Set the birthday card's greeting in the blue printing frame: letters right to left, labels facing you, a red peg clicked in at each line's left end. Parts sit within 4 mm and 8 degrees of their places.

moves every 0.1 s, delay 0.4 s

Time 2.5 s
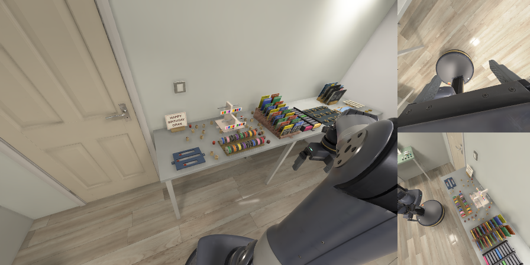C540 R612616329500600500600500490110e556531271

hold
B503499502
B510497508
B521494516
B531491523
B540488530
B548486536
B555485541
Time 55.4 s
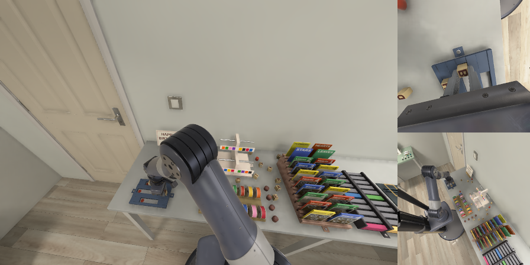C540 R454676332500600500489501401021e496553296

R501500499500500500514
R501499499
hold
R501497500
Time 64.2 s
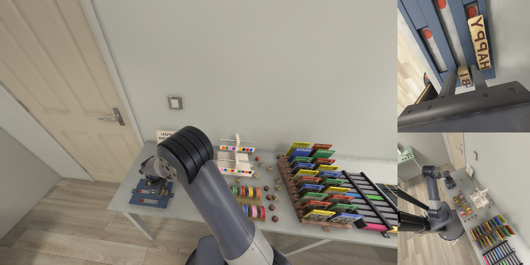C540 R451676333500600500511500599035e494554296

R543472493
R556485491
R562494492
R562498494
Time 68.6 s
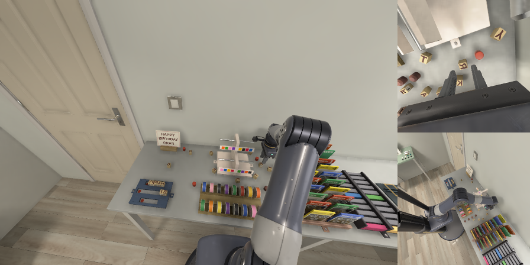C540 R599667381500600500514500599035e570560318

R499515499
hold
R500501499
hold
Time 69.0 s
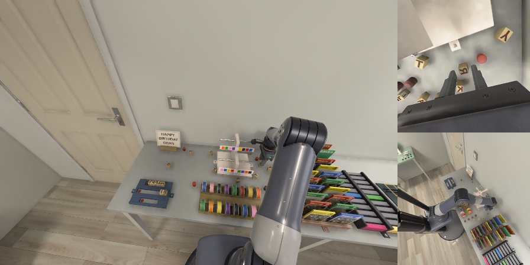C540 R599675380500600499515501599035e571563320

hold
R500499499500500500465
hold
hold
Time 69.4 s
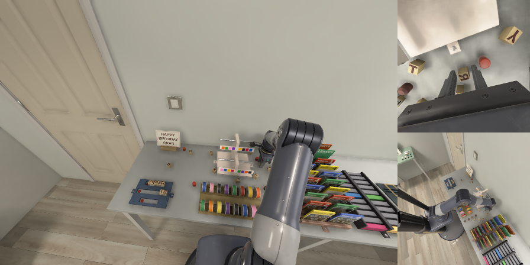C540 R598679380500600499515500599035e572566322

hold
hold
hold
R500497499
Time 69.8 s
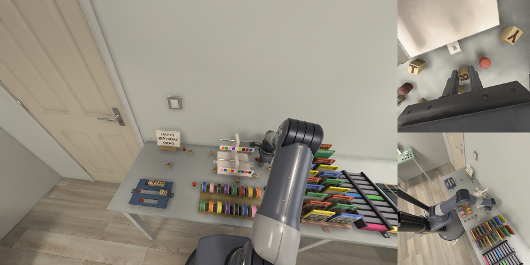C540 R598679380500600499515501599022e572566322

R500493499
R500483499
R500468499
R500457499
R500450499
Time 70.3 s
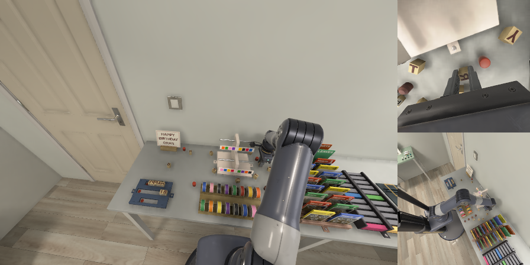C540 R598678380500600499515501599021e572565321

R496454495
R489463489
R477475478
R464488466
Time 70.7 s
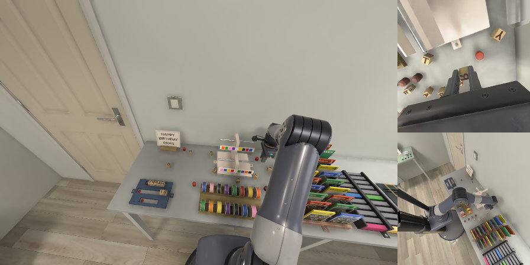C540 R599664380500600500515500599021e570559317

R454496460
R450499458500499500500
R449500460
R448500462
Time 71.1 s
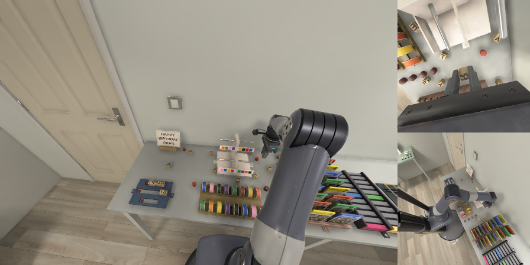C540 R591650374500600500515500599021e564550308

R447500465
R446499468500499501500
R445499471
R444500473
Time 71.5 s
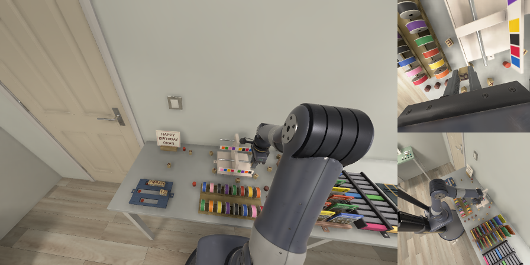C540 R570650356501600500515500599021e553539295

R444500476
R443499480
R442499483
R441500485500499501500
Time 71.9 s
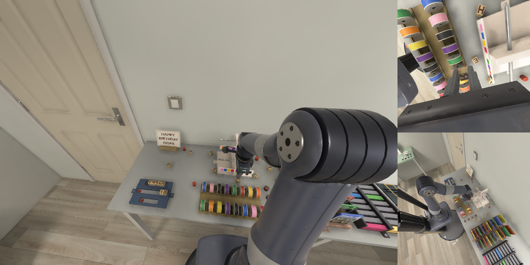C540 R546650343501600500514500599021e544533283

R440500487
R439500490
R438500494
R438500497
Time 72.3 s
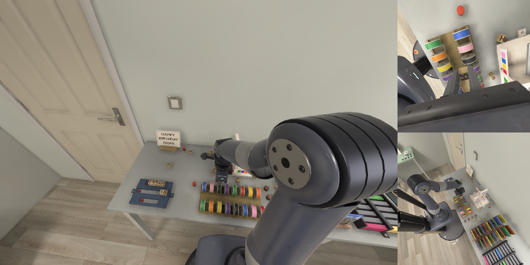C540 R522650334501600500513500599021e537531276

R436499499
R435499501500499501500
R434500504
R434502507
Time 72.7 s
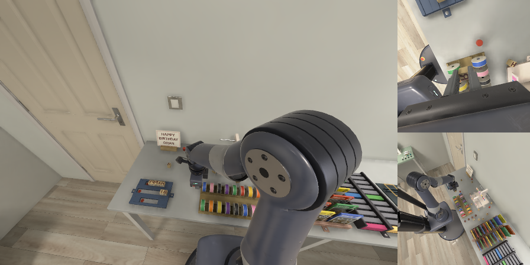C540 R496650329501600500513500599021e529532277

R436509509
R441520510
R455531509
R474538506500499501500
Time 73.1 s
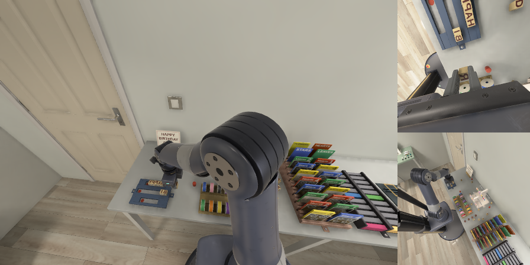C540 R468650330500600500512500599021e516537282

R489534503
R497522502
R500511501
hold
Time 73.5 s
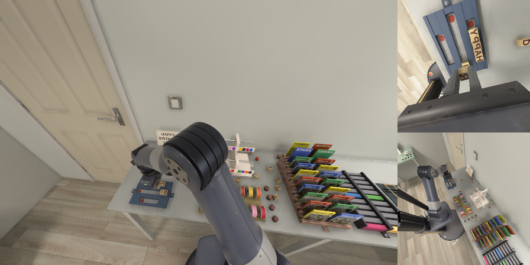C540 R446660333500600500512500599021e499547290

hold
hold
hold
hold
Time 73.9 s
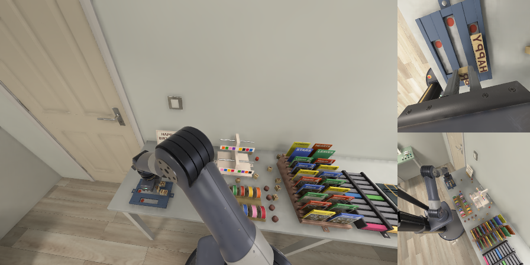C540 R444668334500600500511500599021e494553294

R502500500
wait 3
R500505499
R501510499
R501512499
R501511499
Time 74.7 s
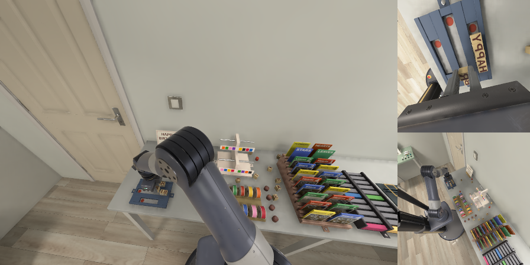C540 R445669334500600500511500599021e494553294

R502509499
R503507500
R503505500
R503504499
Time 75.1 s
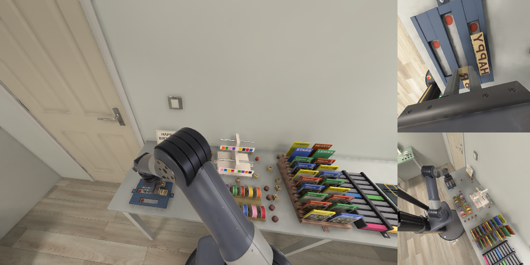C540 R445672334500600500511500599021e492555295

R502503499
R502502500
R502501500
hold
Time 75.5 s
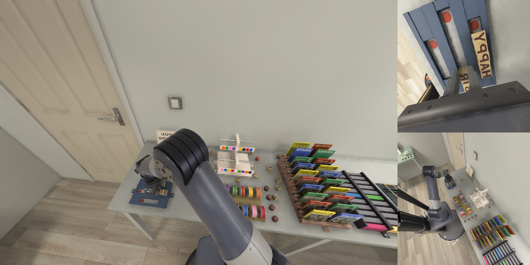C540 R445676333500600500511500599021e491556297

hold
R502500499500500499515
hold
R501499500
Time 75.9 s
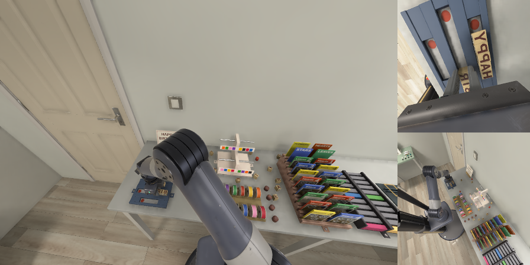C540 R445677334499600500511500599021e491557297

R500497500
R500495500
R501490499
R502477499
R506466499
